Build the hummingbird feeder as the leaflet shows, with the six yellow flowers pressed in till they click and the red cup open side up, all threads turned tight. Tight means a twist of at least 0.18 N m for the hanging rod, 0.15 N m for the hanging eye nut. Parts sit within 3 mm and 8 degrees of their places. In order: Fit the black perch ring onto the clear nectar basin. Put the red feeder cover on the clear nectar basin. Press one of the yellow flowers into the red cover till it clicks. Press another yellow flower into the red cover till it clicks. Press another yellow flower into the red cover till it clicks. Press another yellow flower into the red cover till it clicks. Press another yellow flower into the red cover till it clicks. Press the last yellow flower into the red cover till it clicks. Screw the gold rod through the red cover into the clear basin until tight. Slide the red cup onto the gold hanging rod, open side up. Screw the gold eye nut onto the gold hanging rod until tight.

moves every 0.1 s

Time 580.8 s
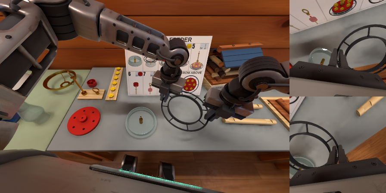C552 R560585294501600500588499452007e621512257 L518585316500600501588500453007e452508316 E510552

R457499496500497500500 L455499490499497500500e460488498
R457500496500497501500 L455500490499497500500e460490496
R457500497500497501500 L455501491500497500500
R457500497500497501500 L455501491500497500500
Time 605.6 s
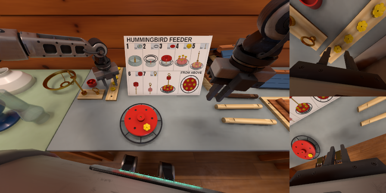C552 R556561300500600499598500483019e617503261 L452598350500600500586500551043e401520304 E510552

L500515500
L500512500
L500507500
hold
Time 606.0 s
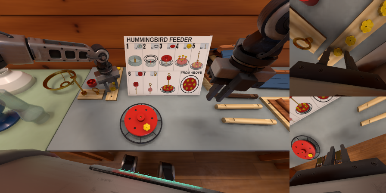C552 R556561300500600499598500483019e617503261 L452603349500600500586500551043e402522305 E510552

hold
L500500500501500499460
L500500500501500499460
L500500500500500500473
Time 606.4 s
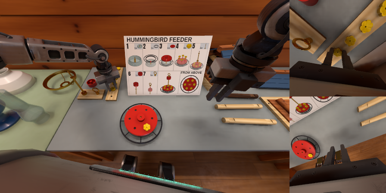C552 R556561300500600499598500483019e617503261 L452603350501600500586499551027e401522304 E510552

hold
hold
hold
L500488500
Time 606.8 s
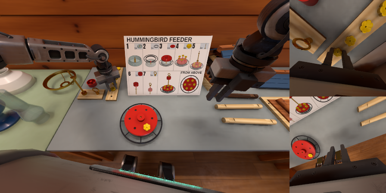C552 R556561300500600499598500483019e617503261 L452603350500600500586500551027e402522305 E510552

L501476499
L503467495500501500500
L507466487500503500500e494484494
L516474473500506500500e496485495
